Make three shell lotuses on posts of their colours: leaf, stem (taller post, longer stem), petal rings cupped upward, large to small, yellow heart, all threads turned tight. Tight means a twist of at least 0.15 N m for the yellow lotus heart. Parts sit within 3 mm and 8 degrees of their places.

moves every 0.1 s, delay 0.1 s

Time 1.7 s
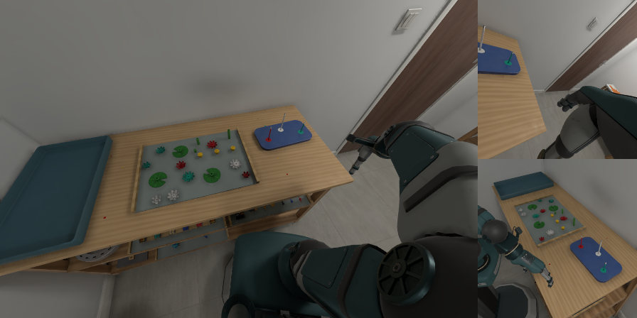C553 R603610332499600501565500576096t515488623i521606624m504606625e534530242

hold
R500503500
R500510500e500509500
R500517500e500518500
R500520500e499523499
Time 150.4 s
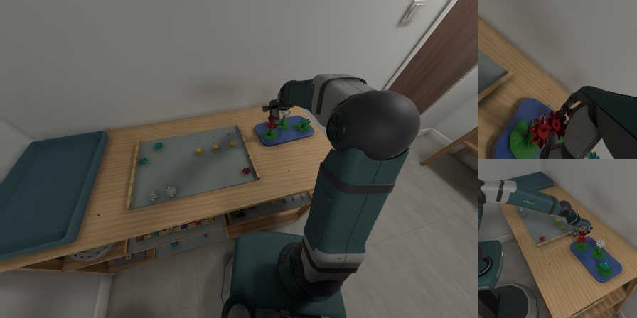C553 R540623401505600500492500600020t517522606i517571608m506545563e544537291

hold
hold
R500501500
R501503500
R501505500
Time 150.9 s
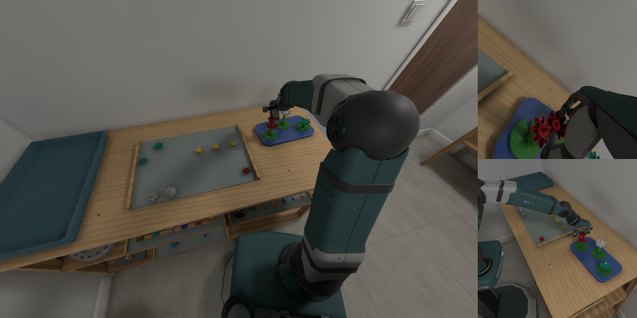C553 R540624401505600500492500600020t517522606i517571608m506545563e544537291

R500505500
R500505500
R500506500
R500506499
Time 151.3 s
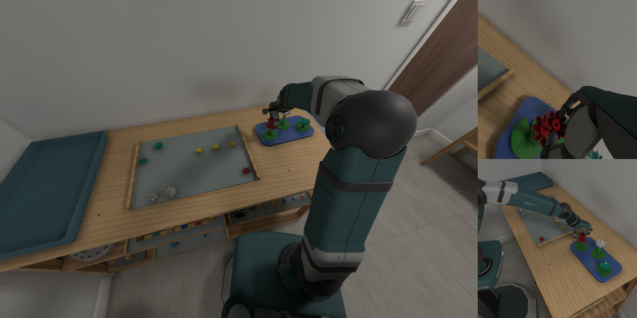C553 R540626401505600500492500600020t517522606i517571608m506545563e544537292

R500506499
R500506500
R500507500
R500506500
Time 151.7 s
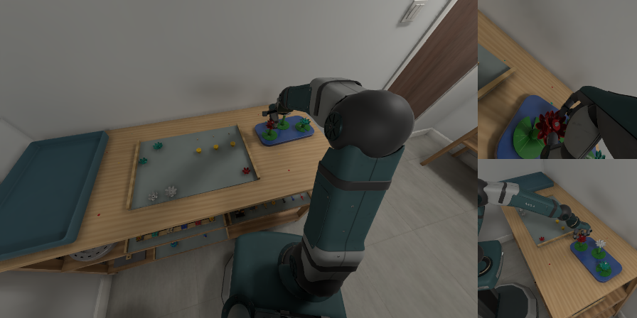C553 R540629401505600500492500600020t517522606i517571608m506545563e544538293

R500506500
R500506500
R500504500
hold
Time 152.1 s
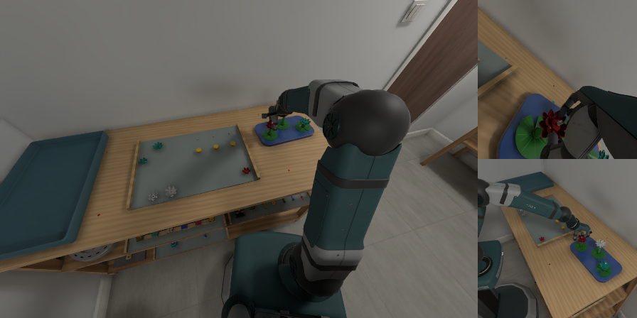C553 R540631401505600500492500600020t517522606i517571608m506545563e544538294

hold
hold
Rt500503499i500496499
Rt500501500i500499500
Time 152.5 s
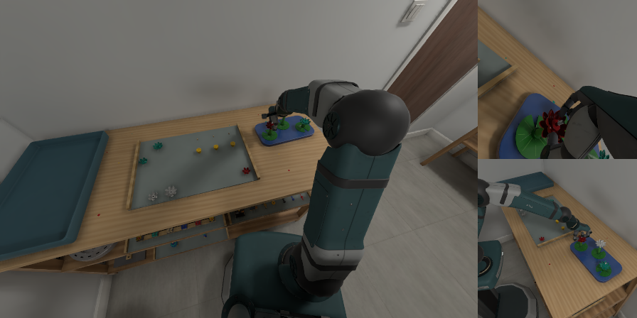C553 R540631401505600500492500600020t517522606i517571608m506545563e544538294

Rt500498500i500502500
Rt499496501i500503500
Rt498494501i500506500m500500502
Rt499494500i499505499m500499506
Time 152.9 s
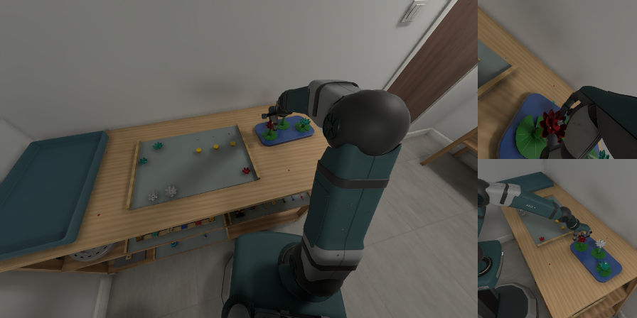C553 R540631401505600500492500600026t516519607i517575608m506545563e544538294

Rt500498499m500500506
Rm500500506
Rm500500505
Ri500499500m500499504
